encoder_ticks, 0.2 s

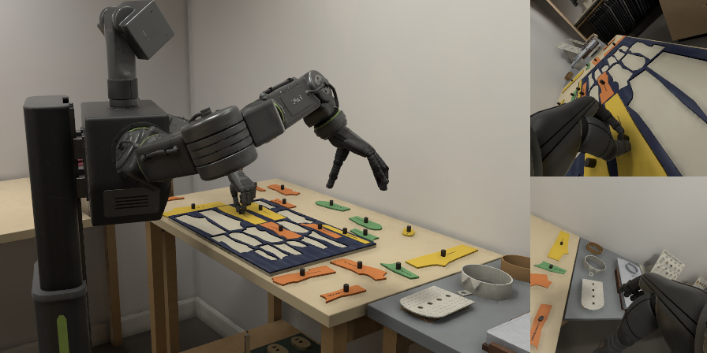R joints 147 74 -128 125 79 -80 65, 457 -321 1122, 0 0 -100, 96 -29 0, 81, tips 13 -10 103, 18 89 104, 3 90 105, -11 90 102, -24 88 86. L joints 71 86 -92 104 120 -51 -69, 408 361 877, 0 1 -100, -35 94 1, 3, tips 12 -28 105, 13 -52 106, 6 -36 61, -8 -34 54, -18 -33 49. Torso joints 713. Base. Camera -68 -1404 1432, 29 93 -24, 95 -30 0
3724,2887,593,3468,2942,1134,2791,81,13,-10,103,18,89,104,3,90,105,-11,90,102,-24,88,86,2860,3031,1000,3232,3409,1471,1262,3,12,-28,105,13,-52,106,6,-36,61,-8,-34,54,-18,-33,49,713,0,0,2048

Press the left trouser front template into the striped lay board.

3724,2887,593,3468,2942,1133,2791,81,13,-10,103,18,89,104,3,90,105,-11,90,102,-24,88,86,2871,3047,1013,3247,3406,1454,1281,7,12,-25,105,13,-55,106,5,-36,60,-8,-34,54,-18,-33,49,713,0,0,2048
